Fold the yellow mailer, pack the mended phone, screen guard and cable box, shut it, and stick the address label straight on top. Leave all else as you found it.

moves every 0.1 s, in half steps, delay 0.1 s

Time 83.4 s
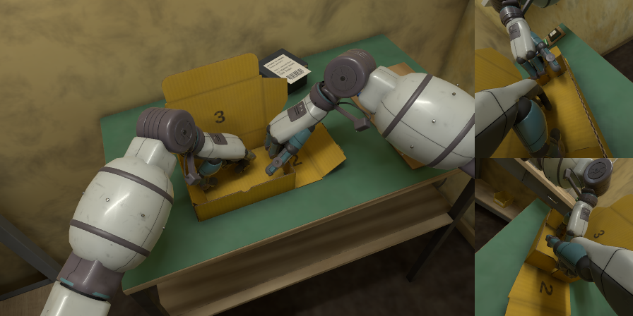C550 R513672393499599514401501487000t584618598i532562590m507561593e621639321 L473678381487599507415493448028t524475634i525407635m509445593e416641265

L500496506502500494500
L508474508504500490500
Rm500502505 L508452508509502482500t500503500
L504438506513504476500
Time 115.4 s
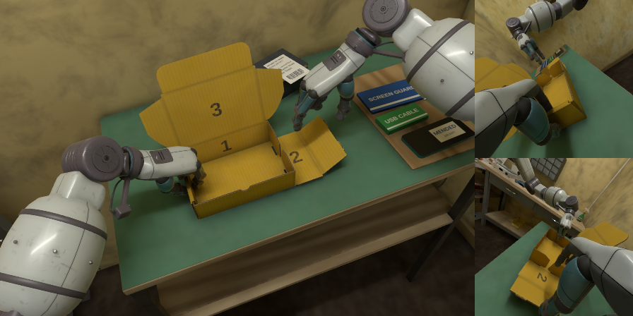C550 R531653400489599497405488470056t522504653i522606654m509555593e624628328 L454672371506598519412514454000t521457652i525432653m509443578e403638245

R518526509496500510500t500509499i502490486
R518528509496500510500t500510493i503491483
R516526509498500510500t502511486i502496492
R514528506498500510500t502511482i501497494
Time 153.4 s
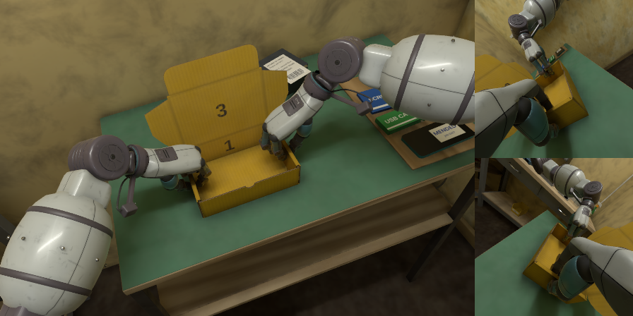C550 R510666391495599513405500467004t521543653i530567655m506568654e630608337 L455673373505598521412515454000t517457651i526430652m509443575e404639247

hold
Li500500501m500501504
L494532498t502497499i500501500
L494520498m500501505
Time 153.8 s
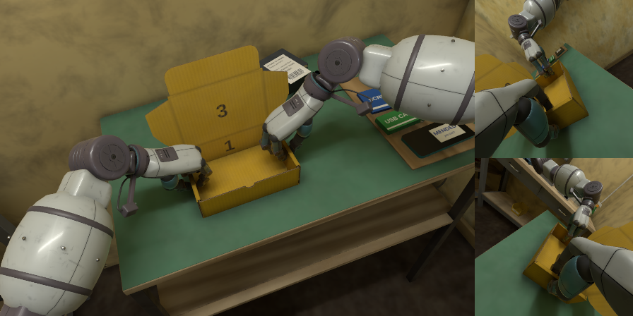C550 R510667391495599513405500467004t521543653i530567655m506568654e630608337 L455672373505598521412515454001t518457650i526429653m509443576e404639247

L496518500t502497499m500501505
hold
Lt501497499m500501505
hold
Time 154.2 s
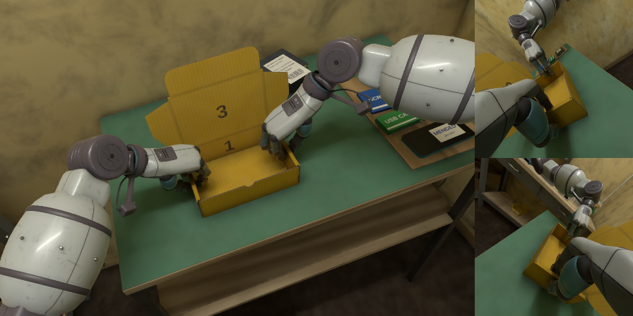C550 R510666391495599513405500467004t522543653i530567655m506568654e630608337 L455672373506598520412515454000t519456650i526429652m509444577e403639246

L498520500
Re494522492 Li500501500
Re489546484
R498504502e483558479 Lt500498500
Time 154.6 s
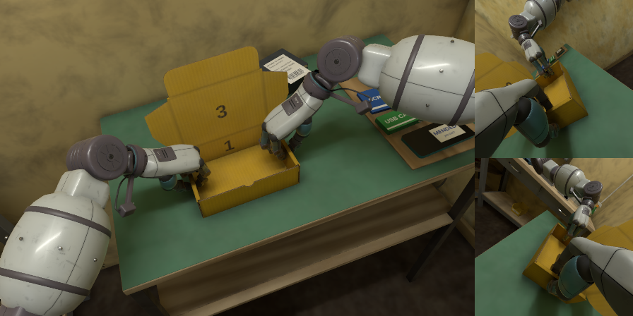C550 R510666391495599513405500467004t522543653i530567655m506568654e629612336 L455672373506598520413515454000t519456650i526429652m509444578e403639246

Re481558477
R496502502e477558475
Re473558475
Re471556473
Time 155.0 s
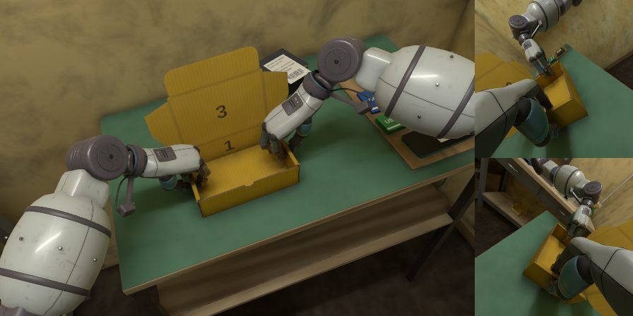C550 R510666391495599513405500468004t522543653i530567655m506568654e624624331 L455672373506598520413515454000t519456650i526429652m509444578e403639246

Re471550475 Li500502499
hold
hold
hold
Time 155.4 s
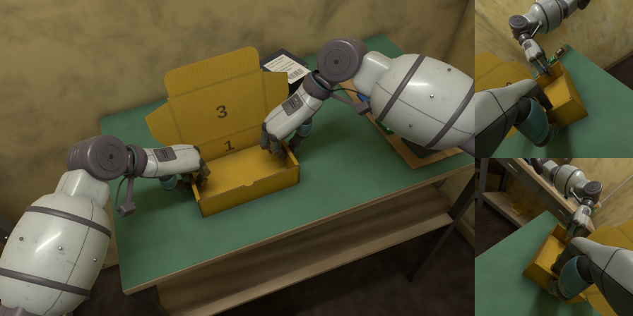C550 R510666391496599513405500468004t522543653i530567655m506568654e621630328 L455672373506598520413515454000t519456650i526429652m509444578e403639246

R498504502 Lt500497499
Rm500495498 Lm499500503
Rt502515496i499491497m500497499 Lt500498499i500501499
Rt501505499i500497499m500499500 L498512502t501507501i499493501m500502507
Rt500499500i500501500m500500499 L498502500t502513502i497486502m500500510
Rm500501500 L498494500t503515503i496484502m500500516
R498498502i500501500 L500488502t502510503i498490502m500499515
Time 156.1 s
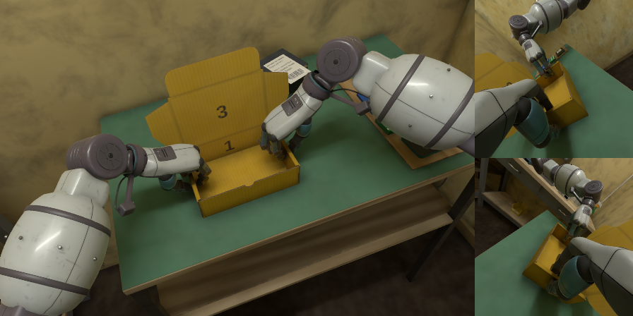C550 R510667391496599513405500468008t522540654i530568655m506569655e621630328 L455671373506598520413515454011t520464651i524420653m508446584e403638246

R500480500t500500499i500501500m500502500 L500480502i499497501m500499513
R502458498 L500476500t500502501i499499501m500498509
R504434500500502500500t500497500i500505500m500505500 L500462498t500502500i499499500m500500501
R512422500498508500500t500494500i500510499m500508500 L500448498t500500499i499500500m500499496
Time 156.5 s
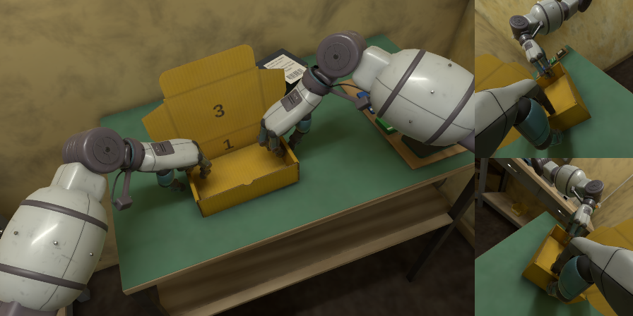C550 R510660391496599513405500468010t522540653i530569655m506571655e621627330 L455667373506598519413514454022t521471654i522413655m508444600e402636248

R536424501496526502500t500492500i500513499m500511500 L498424500t500503500i500497500
R564440504496544502500t500490500i500513500m500512500 L494410498498502498500t500501500i500499500m500500496
R580464505494556502500t500489500i500512500m500512500 L470402489494508496500t500504500i499496500m500501498
R584482505494560502500t500489500i500511500m500511500 L443408480490514494500t500504500i499496500
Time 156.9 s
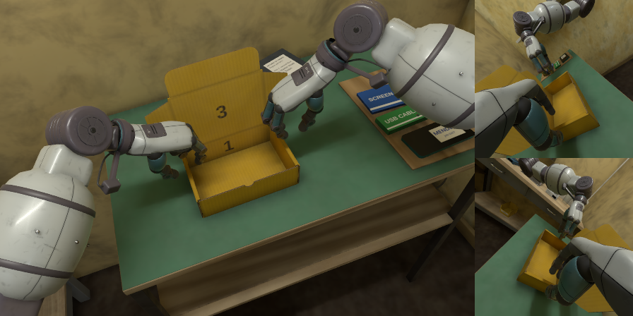C550 R519645392497599512401499490033t521531653i530584655m506583655e633625327 L454650373507598519412515455025t521473653i522411655m509444595e398630251

R588494507494560502500t500489500i500511500m500511500 L423424475488518494500m500501499
R592498509494558502500t500489500i500511500m500511500 L417442475488520492500m500501499
R606504512494556502500t500488500i500511500m500511500 L425454477488518492500
R618510516494552502500t500488500i500511500m500511500 L441464482488514494500e484466511
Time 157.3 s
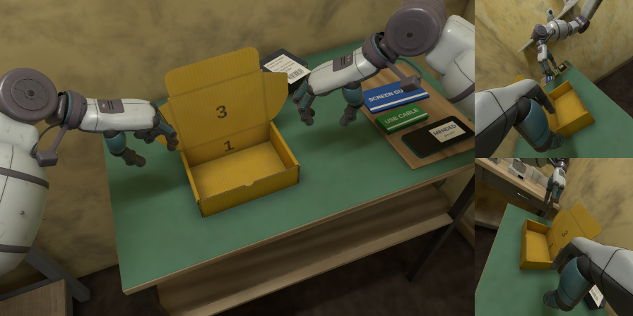C550 R538644393500600508405497533060t521517653i530597655m506597655e651625318 L439635367514598511408517465030t521477653i522407655m509445593e393621253

R625516518496548502500t500488500i500511500m500511500 L466478491492508498500
R625518518496546502500t500490500i500510500m500510500
R623518518496544502500t500494500 L500502500
R623518518496544500500t500498500
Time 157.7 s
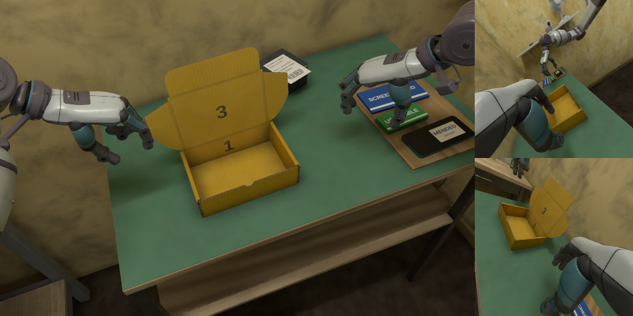C550 R564646397500600505423497563087t521504654i530611655m506610655e668623305 L433631365516598506407517469030t521477653i522407655m509446593e392618254

R621518518496544500500 L498502500
R621518518496544500500t500501500
R613520518496540500500
R602526515496536500500
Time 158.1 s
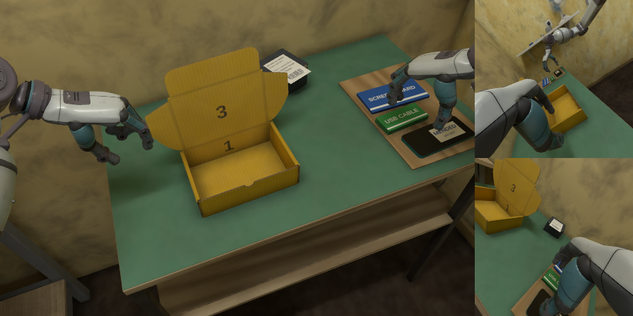C550 R590650401500600502447499585089t521503654i530612655m506612655e680619294 L433631365516598506407517469030t521477653i522407655m509446593e392618254

R576542511498526500500
R548558506498518500500
R520560503
R506550502
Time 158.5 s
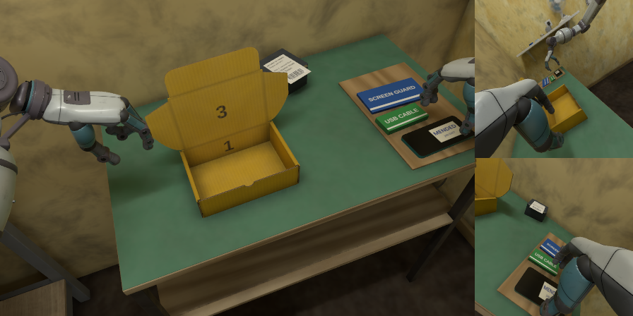C550 R604659402499600499462500593089t521503653i530612655m506612655e683620288 L433631365516599506407517469030t521477653i522407655m509446593e392618254

R500530502
hold
hold
hold
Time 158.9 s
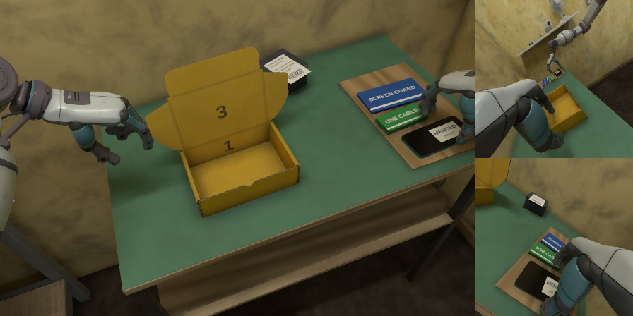C550 R604664403500600500462500593089t521503653i530612655m506612655e683621288 L433631365516599506407517469030t521477653i522407655m509446593e392618254

hold
Lt500504501i500494501m500500505
Lt500515502i502483502m499498523
Lt500527501i505471500m497473550
Lt501531498i506472498m497434554
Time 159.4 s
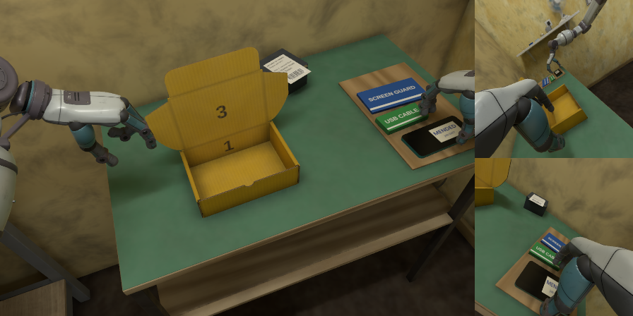C550 R604664403500600500462500592089t521503653i530612655m506612655e683621288 L433631365516599505407517469054t521491655i523390657m507443619e392618254

Lt501523496i507481497m498436536
Li504491498m500455511
Lm501478500
hold
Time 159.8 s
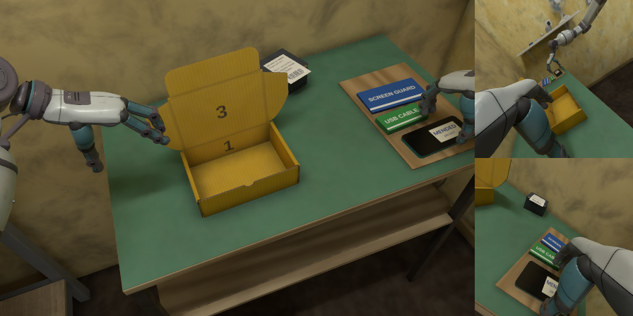C550 R604664403500600500462500592089t521503653i530612655m506612655e683621288 L433631365516599505407517469119t522513652i530371654m506377654e392618254

Lm500493500
hold
hold
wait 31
R516510507
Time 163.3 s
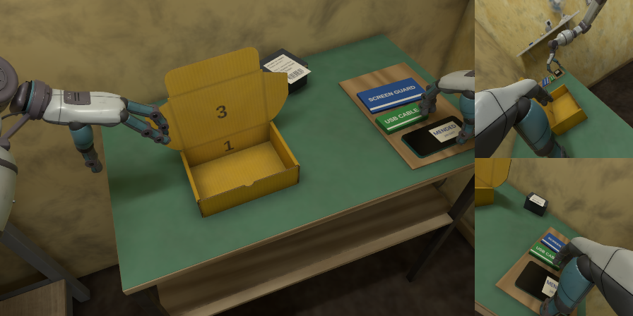C550 R604664403500600500462500592089t521503653i530612655m506612655e683621288 L433631365516599505407517469119t522514651i530371654m506370654e392618254

R532520515502500500500
R543528521
R543530521
R532534515
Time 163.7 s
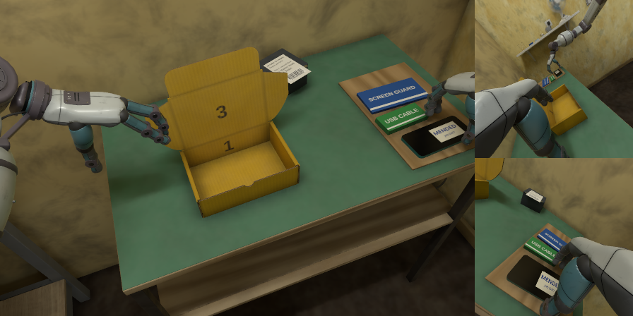C550 R612669406500600500462500592089t521503653i530612655m506612655e684621286 L433631365516599505407517469119t522514651i530371654m506370654e392618254

R518536509
R506532502
R502524500
R500518498500500500500
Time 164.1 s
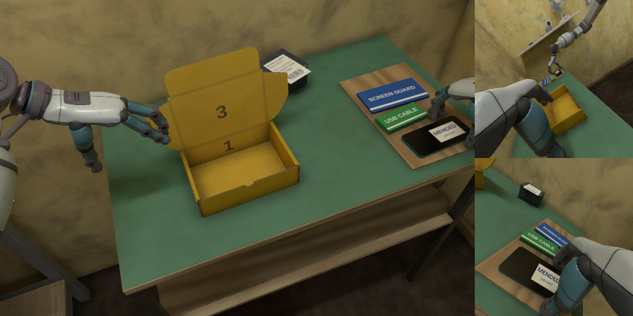C550 R614674408500600501462499592088t521503653i530612655m506611654e683622286 L433631365516599506407517469119t522514651i530371654m506370654e392618254

hold
Rm499502501
hold
Rt501500500
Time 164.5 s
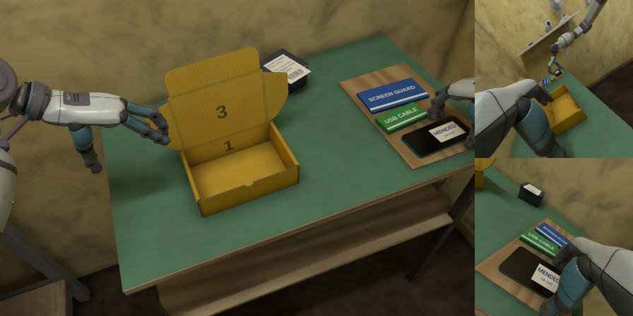C550 R614674408500600501462499592088t521503653i530612655m506612654e683622286 L432631365516599505407517469119t522514651i530371654m506370654e392618254

R500512500
R500504500
R500500502t501503500i500497500m500497501
Rt500504500i500495500m500495500
R500500500t500504500m500495500
Rt500504500i500495500m500495500
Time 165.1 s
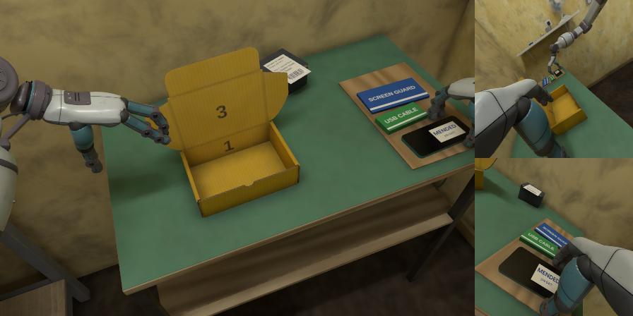C550 R614674408500600501462499592083t522506653i530609655m506609655e683622286 L433631365516599505407517469119t522514651i530371654m506370654e392618254

Rt500504500i500495500m500495500
Rt500504500
Rt500499500i499500500m500499500
Rt500505500i500496500m500498500
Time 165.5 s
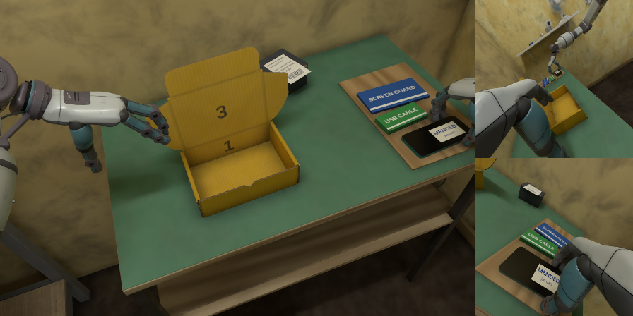C550 R614674408500600501462499592074t522510653i530604655m506604655e684622286 L433631365516599505407517469119t522514651i530371654m506370654e392618254

Rt500511500i500493500m500496500
Rt500515499i500490499m500495499
R494500496t501512499i500492499
R482502487t501510499
R465502479t501507500i500495500m500497500
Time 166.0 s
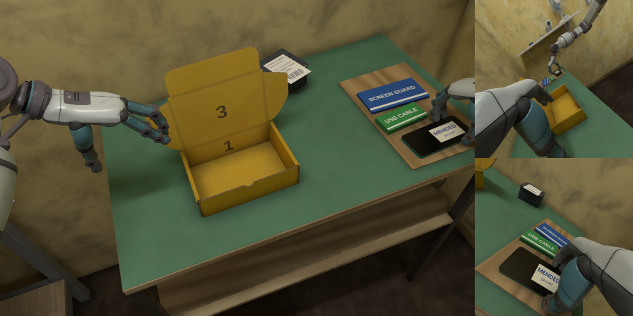C550 R613674407500600501462499592069t521512653i530602654m506602654e683623285 L433631365516599505407517469119t522514651i530371654m506370654e392618254

R447500474t501505500i500497500m500498500
R433500472t501504500i500498500
R427502470t501503500
R427502470t501502500i500499500m500499500
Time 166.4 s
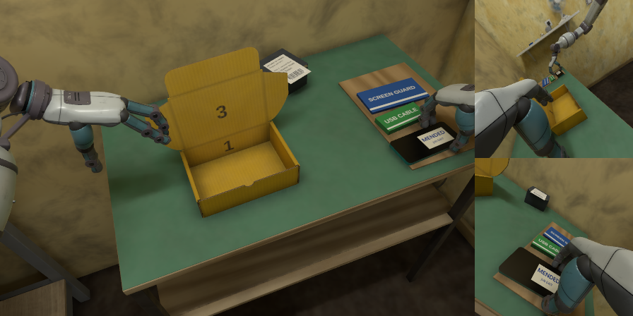C550 R602674402500600501462499592070t521512653i530602654m506602654e680627286 L433631365516599505407517469119t522514651i530371654m506370654e392618254

R429502470
R437502474t500502500
R445502476t500501500
R457502483i500499500
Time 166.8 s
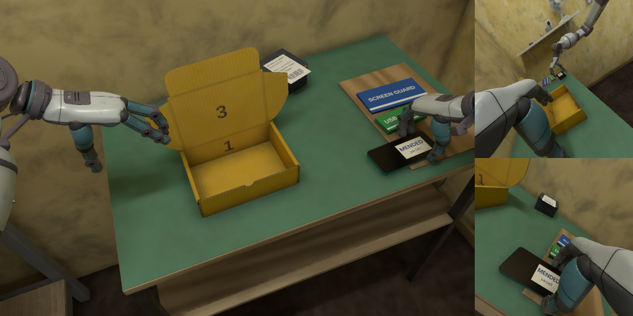C550 R588674396500600501462499592071t521511653i530602654m506602654e675632288 L433631365516599505407517469119t522514651i530371654m506370654e392618254

R466502487
R478502491t500501500
Ri501500500m500500501
Rt500499500i500501500m500501500
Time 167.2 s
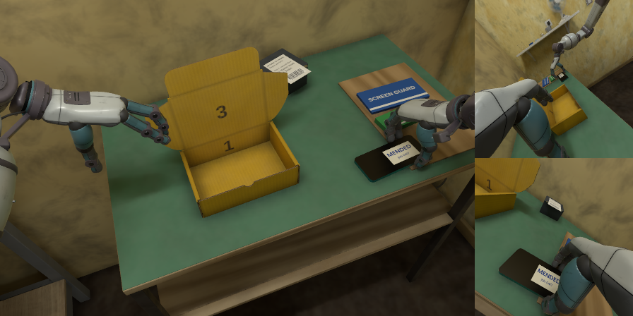C550 R581674393500600501462499592072t521510653i530602654m506602654e673634288 L433631365516599505407517469119t522514651i530371654m506370654e392618254

Rm500501500
Rt500499500i500502500m500502499
Rt500499500i500502500m500502500
Rt500495500i500505500m500506500
R500500500t500496500i500505500m500507500
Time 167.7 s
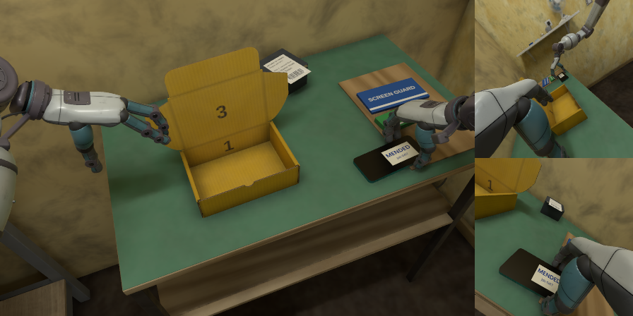C550 R581674393499600501462499592075t521509653i530604654m506604654e673634288 L433631365516599505407517469119t522514651i530371654m506370654e392618254

Rt500498500m500507500
hold
R490500498m501500500
R472500489m500499500e490504508
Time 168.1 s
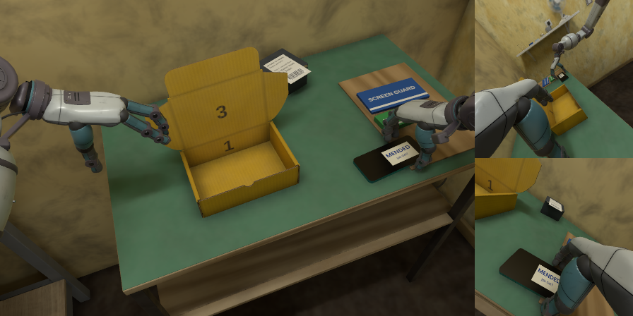C550 R581674393499600501462499592084t521506653i530609654m506611654e673634288 L433631365516599505407517469119t522514651i530371654m506370654e392618254

R459502483m500498500
R457502483
R466508485
R482512491
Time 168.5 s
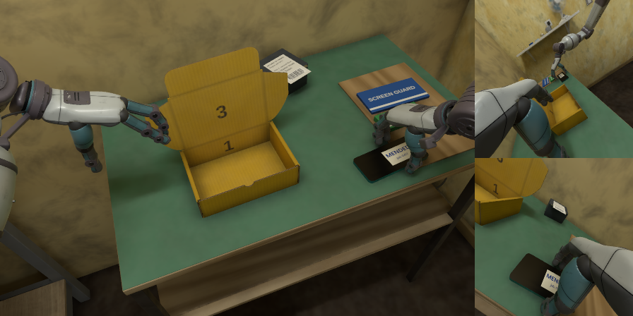C550 R573674390499600501462499592083t521506653i530609654m506610654e669637290 L433631365516599505407517469119t522514651i530371654m506370654e392618254

R496514498
hold
hold
Rt500502500i500497500m500498500
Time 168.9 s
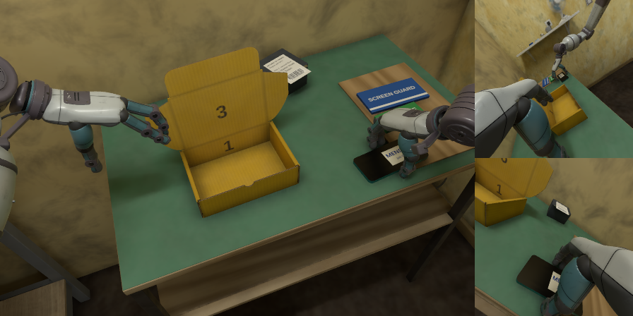C550 R572676389499600501462499592083t521506653i530609654m506609654e668638290 L433631365516599506407517469119t522514651i530371654m506370654e392618254

Rt500506500i500494500m500495500
Rt500509500i500491500m500491500
Rt500512500i500494500m500488500
Rt500506500i500499500m500495500
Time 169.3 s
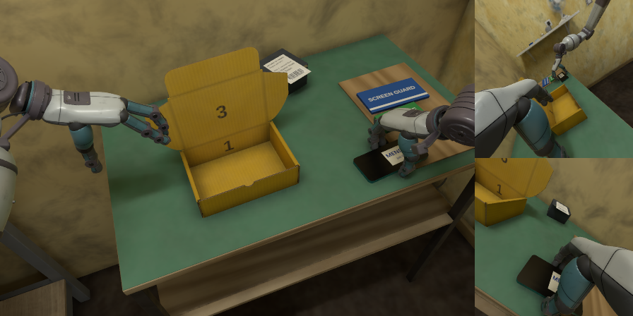C550 R572675389499600501462499592072t521510653i530602654m506603654e668638290 L433631365516599505407517469119t522514651i530371654m506370654e392618254

Rt500501500i500499500m500501500
Rt501506500i500496500m500499500
Rt501512500i499492500m500497500
Rt501516500i499489500m500496500
hold
Rt501516499i500490499m500495499
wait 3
R502490500
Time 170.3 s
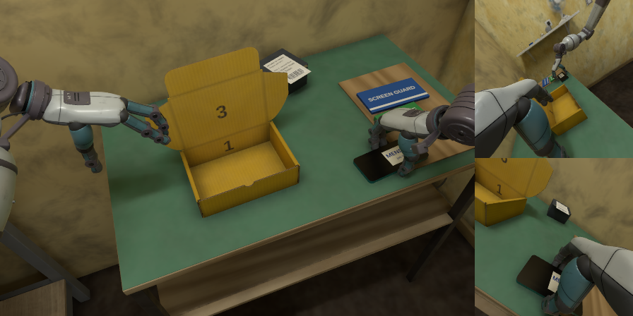C550 R572675389499600501462499592070t521511653i530601654m506602654e668638290 L433631365516599505407517469119t522514651i530371654m506370654e392618254

R502470500
R500444502
R498424500
R484410493500502500500
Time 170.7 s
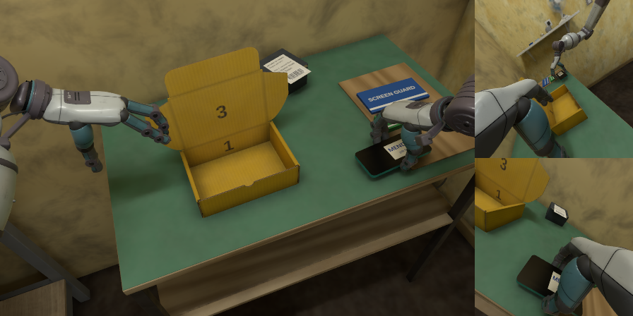C550 R572666389499600501462499593070t521511653i530601654m506602654e669635292 L433631365516599505407517469119t522514651i530371654m506370654e392618254

R464408487498506498500
R435428478498510498500
R413454471500514498500
R397478463500516500500
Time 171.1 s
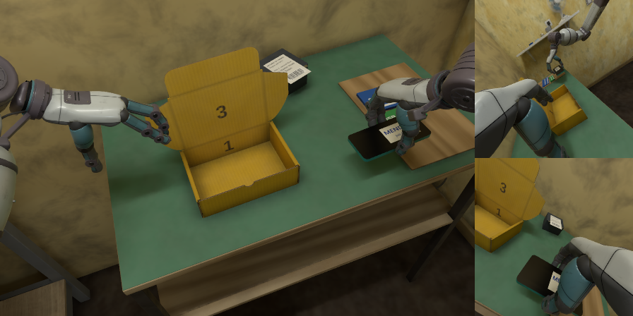C550 R560651385500600501469499595070t521511653i530601654m506602654e660636301 L433631365516599505407517469119t522514651i530371654m506370654e392618254

R393484464500516500500e408532545
R391488468498514498500e398526547
R391492476498514498500e392524546
R388496488500512500500e389520542
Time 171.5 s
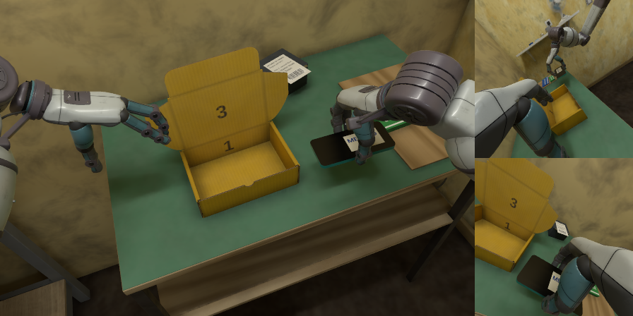C550 R538648379500600500480500598070t521511653i530601654m506602654e639642310 L433630365516599506407517469119t522514651i530371654m506370654e392618254

R388500498500510500500e389516540
R388498506500508500500e389508538
R388502508500508500500e389502532
R388502510500506500500e391498528
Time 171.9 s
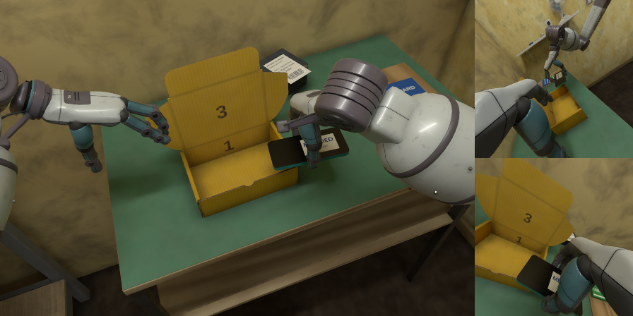C550 R514649379500600500486500599070t521511653i530601654m506602654e616644318 L433631365516599505407517469119t522514651i530371654m506370654e392618254

R390500510502506500500e393494524
R398504509502506500500e401492519
R406504507502506500500e419478525
R420508507500506500500e443466528
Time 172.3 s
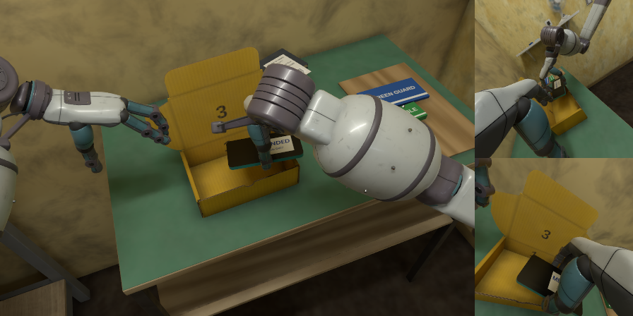C550 R492649381500600500491500600070t521511653i530601654m506602654e595642323 L432631365516599505407517469119t522514651i530371654m506370654e392618254

R436516508e455476519
R462526505500502502500e474498501
R484534499500502502500e492512492
R498522500
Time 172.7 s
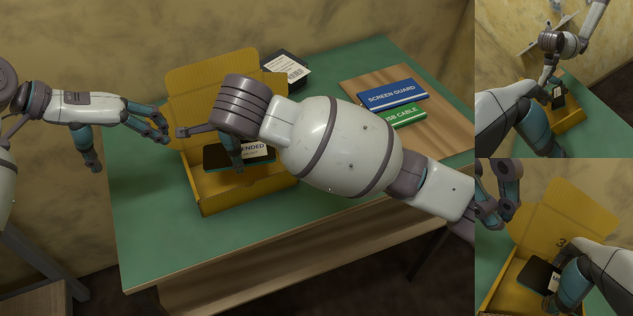C550 R483654382500600499493501600070t521511653i530601654m506602654e589639325 L433631365516599505407517469119t522514651i530371654m506370654e392618254

hold
hold
hold
hold
hold
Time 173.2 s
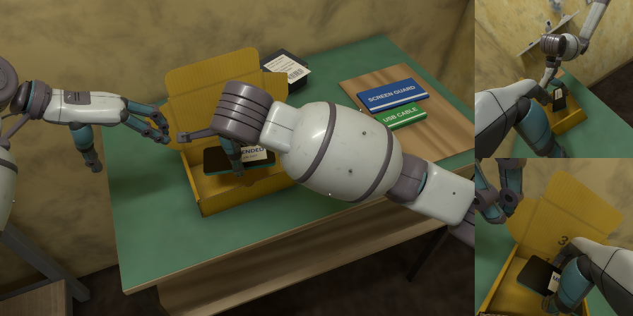C550 R483655382500600500494500600070t521511653i530601654m506602654e589640324 L433631365516599505407517469119t522514651i530371654m506370654e392618254

hold
hold
Rt500516499m500495500
hold
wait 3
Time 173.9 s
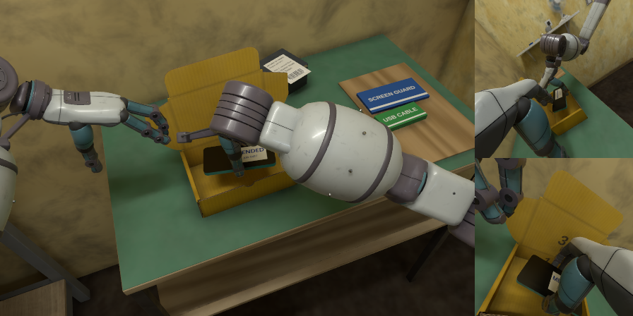C550 R483655382500600500494500600070t520511653i530601654m506602655e589640324 L433631365516599505407517469119t522514651i530371654m506370654e392618254

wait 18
R498522500
R498544500
R498562500
R500562502
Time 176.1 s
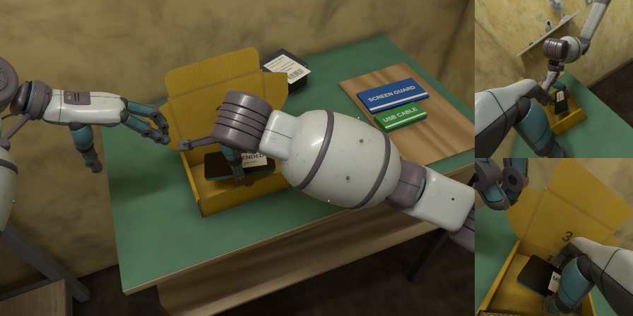C550 R483663382500600500494500600070t520511653i530601654m506602655e590643322 L433631365516599505407517469119t522514651i530371654m506370654e392618254

R500560500e509518484
R500550498e508512488
R500534498
R500526500t501512500i500492500m500496500
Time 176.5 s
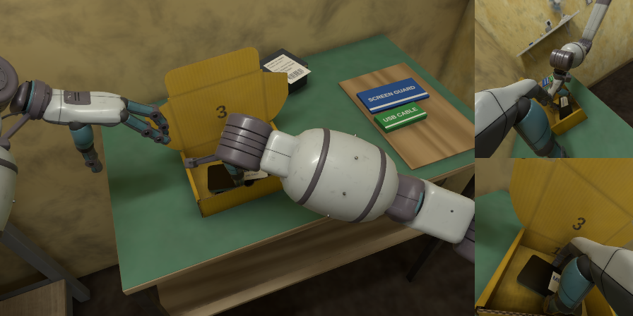C550 R483674382500600500493500600070t520511653i530601654m506602655e591646319 L433631365516599506407517469119t522514651i530371654m506370654e392618254

R500514500t500504500i500497500m500499500
R500510500t500500499i500501500m500501500
Rt500500499
Rt500499500i500502500m500502500
